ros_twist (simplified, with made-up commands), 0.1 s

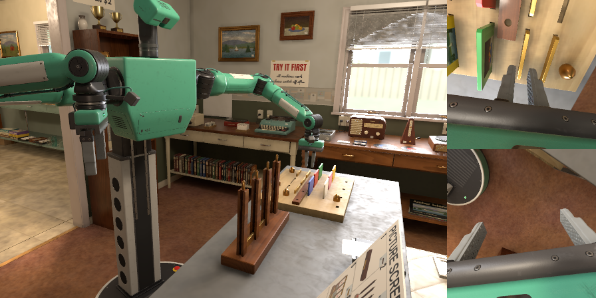R 437 -410 321, 0 0 -100, 82 -58 0, 110. L 440 623 84, 0 0 -100, -96 -28 0, 18. Base. Camera 1106 -704 527, -66 71 -25, 73 68 1

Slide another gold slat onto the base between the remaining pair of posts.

right_twist: {linear: {x: 0.000, y: 0.000, z: 0.000}, angular: {x: 0.00, y: 0.00, z: 0.00}}
right_gripper: {position: 0.110}
left_twist: {linear: {x: 0.000, y: -0.001, z: -0.035}, angular: {x: 0.00, y: 0.00, z: 0.00}}
left_gripper: {position: 0.018}
cmd_vel: {linear: {x: 0.000, y: 0.000}, angular: {z: 0.00}}
